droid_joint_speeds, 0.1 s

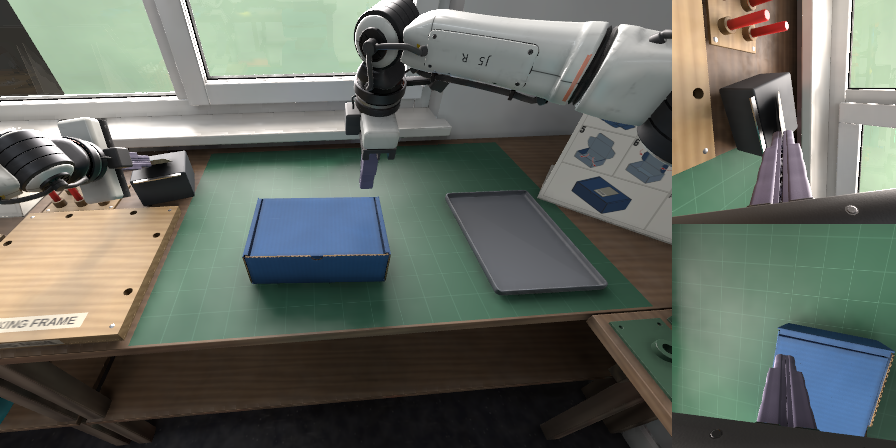R joints 103 18 -97 69 -89 83 -36, 611 -102 902, 24 -1 -97, -97 4 -24, 0. L joints 78 55 -82 87 -141 44 151, 725 356 895, 85 4 -52, 51 13 85, 0. Torso joints 256. Base. Head -5 43. Camera 152 -7 1229, 72 -6 -69, -8 -100 0

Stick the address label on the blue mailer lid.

[0.00, 0.00, 0.00, -0.01, 0.00, 0.00, -0.01, 0.97, 0.00, 0.00, -0.01, -0.01, 0.00, 0.00, 0.00, 0.98, 0.001, 0.000, 0.000, 0.00, 0.00, 0.00]
